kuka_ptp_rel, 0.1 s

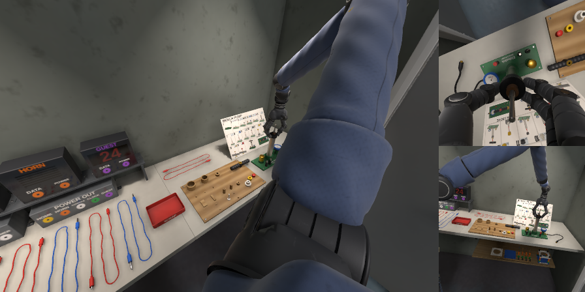R joints 6 128 -61 89 -37 38 41, 286 -1033 200, 1 -1 -100, 72 69 0, 39, tips 0 -32 176, 15 31 178, -15 28 178. Torso joints 654. Base. Head -57 33. Camera 100 -86 699, 45 -70 -55, -84 -54 0

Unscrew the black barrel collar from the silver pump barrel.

PTP_REL {A1 -2.18, A2 0.83, A3 -0.49, A4 0.28, A5 3.24, A6 0.58, A7 -9.90}
GRIP(23.3)
